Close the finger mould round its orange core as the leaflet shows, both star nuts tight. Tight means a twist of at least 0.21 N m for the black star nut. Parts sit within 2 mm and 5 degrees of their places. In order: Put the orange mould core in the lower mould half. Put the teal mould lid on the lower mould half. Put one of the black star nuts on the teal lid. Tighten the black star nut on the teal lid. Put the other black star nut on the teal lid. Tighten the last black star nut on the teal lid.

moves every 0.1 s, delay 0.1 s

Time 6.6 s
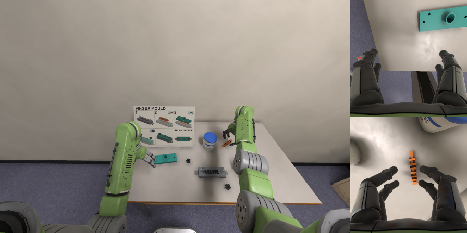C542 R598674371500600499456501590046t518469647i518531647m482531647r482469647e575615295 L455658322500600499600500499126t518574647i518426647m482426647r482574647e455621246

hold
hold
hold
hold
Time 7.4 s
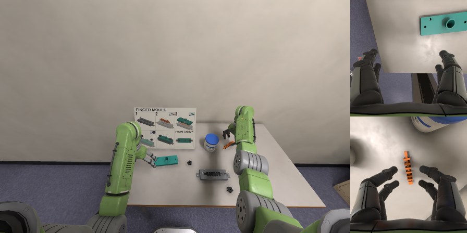C542 R598674372500600500457500590046t518469647i518531647m482531647r482469647e573615298 L455658322500600499600500499126t518574647i518426647m482426647r482574647e453621249

hold
R500499497i500499500m500499500r500501500
R500506500500497500500t500505500i500495500m500495500r500505500
R500512501500493500500
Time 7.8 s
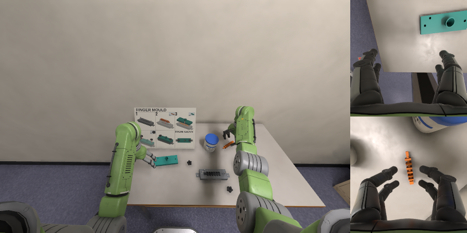C542 R598674372500600500457500590045t518469647i518531647m482531647r482469647e572616299 L455657323500600500600500499126t518574647i518426647m482426647r482574647e452621250

R500518501500492500500t500505500i500495500m500495500r500505500
R500522499500492500500t500505500i500495500m500495500r500505500
R500519498t500505500i500495500m500495500r500505500
R500514498501498500500t500505500i500495500m500495500r500505500
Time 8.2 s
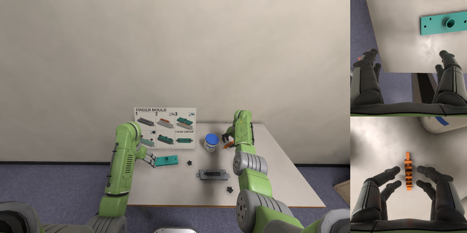C542 R598682372500600499447500585032t518476647i518525647m482525647r482476647e573617299 L455658322500600500600500499126t518574647i518426647m482426647r482574647e453621249

R500509499t500505500i500495500m500495500r500505500
R499505499t500505500i500495500m500495500r500505500
R499501499t500505500i500495500m500495500r500505500
Rt500505500i500495500m500495500r500505500
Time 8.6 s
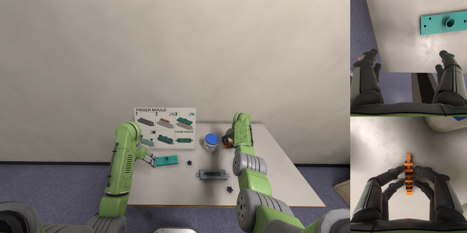C542 R598686372500600500446500584020t518482647i518519647m482519647r482481647e573619299 L455658323500600500600500499126t518574647i518426647m482426647r482574647e452621250

Rt500505500i500495500m500495500r500505500
Rt500501500i500499500m500495500r500505500
Rm500499500r500503500
Rt500506498i500491497m500492497r500508497
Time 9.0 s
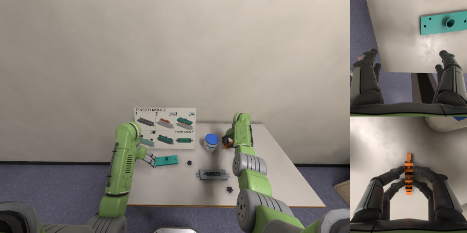C542 R598686372500600500446499584016t518485647i518517647m482515647r482485647e573619299 L455658323500600500600500499126t518574647i518426647m482426647r482574647e452621250

Rt500512495i500483493m500485493r500515493
hold
Rt500510496r500513494
R499497499i500485494r500512495
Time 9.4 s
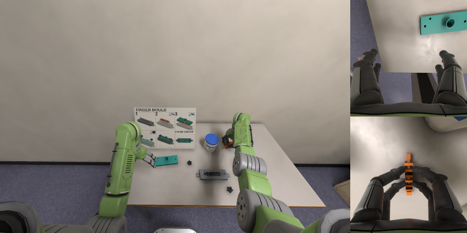C542 R598686372500600500446500584013t519486646i518515647m482514646r482487646e573619299 L455658322500600500600500499126t518574647i518426647m482426647r482574647e452621250

R499494499t500510496
R499487499i500484494r500513495
R500479498
R500468499t500511495i500484493m500485494r500514494
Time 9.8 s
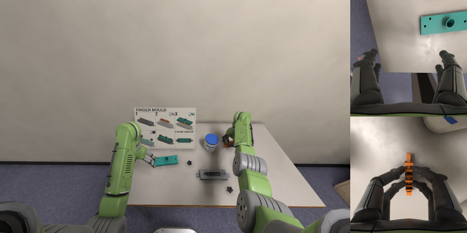C542 R598683372500600501446499584013t519486646i518515647m482514646r482487646e573618299 L455658322500600500600500499126t518574647i518426647m482426647r482574647e452621250

R499461499t500512495i500483493m500484494r500515494
R499466499t500513494i500481491m500482492r500517492
R499477499t500514494i500479491m500481492r500518492
R500487499
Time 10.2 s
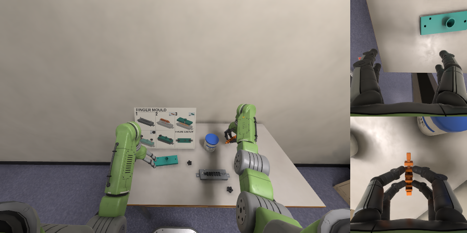C542 R598669372500600501446499584012t519487646i518515646m482514646r482487646e573614299 L455658323500600500600500499126t518574647i518426647m482426647r482574647e452621250

R500493499i500480491
hold
hold
hold
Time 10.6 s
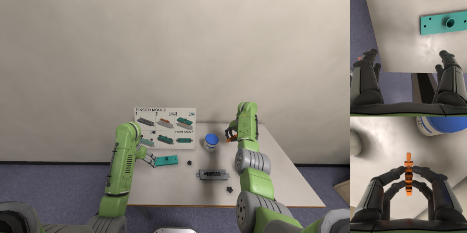C542 R598667372500600500446500584012t519487646i518515646m482513646r482487646e573612299 L455658323500600500600500499126t518574647i518426647m482426647r482574647e452621250

B497502500
B487507501
B473514501
B461520502
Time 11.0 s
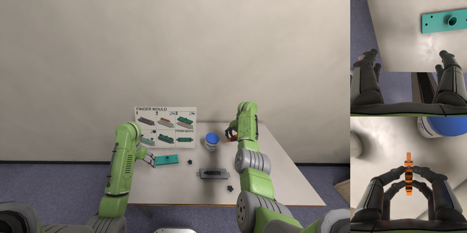C542 R598668371499600500446500584012t519487646i518515646m482513646r482487646e572612298 L454658321500600499600500499126t518574647i518426647m482426647r482574647e452620248

B453524502
B449526502
B451525502
B457522502
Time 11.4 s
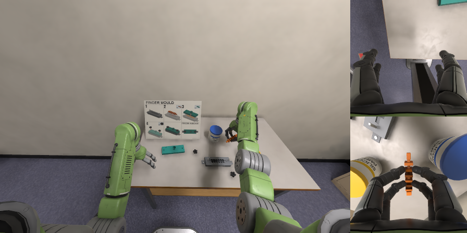C542 R598666372500600501446499584012t519487646i518515646m482513646r482487646e575613303 L455657322500600500600500499126t518574647i518426647m482426647r482574647e454621253

B468517502
B481510501
hold
hold
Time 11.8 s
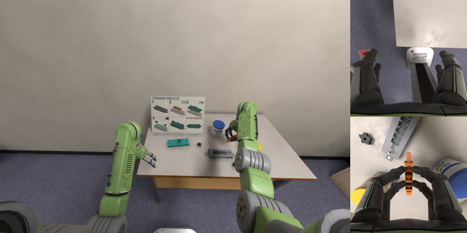C542 R599666374500600501446499584012t519487646i518515646m482513646r482487646e574612302 L455657324500600500600500499126t518574647i518426647m482426647r482574647e454621252

hold
hold
hold
hold
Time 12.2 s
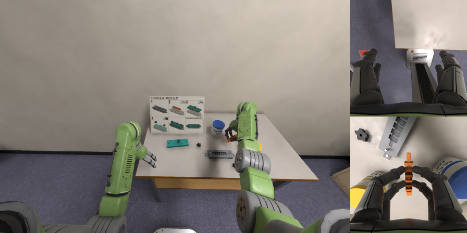C542 R598667372500600500446500584012t519487646i518515646m482513646r482487646e572612299 L454658322500600500600500499126t518574647i518426647m482426647r482574647e452621249

hold
hold
hold
hold
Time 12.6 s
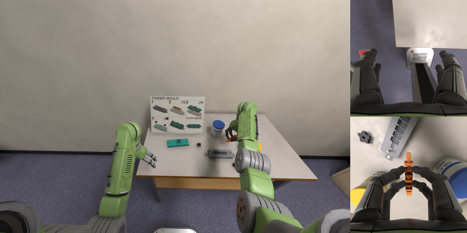C542 R598666373500600500446499584012t519487646i518515646m482513646r482487646e573613300 L455658323500600500600500499126t518574647i518426647m482426647r482574647e453621250

R498499497500496500500
R496498494500490500500
R494499491500481500500
R492499490500472500500
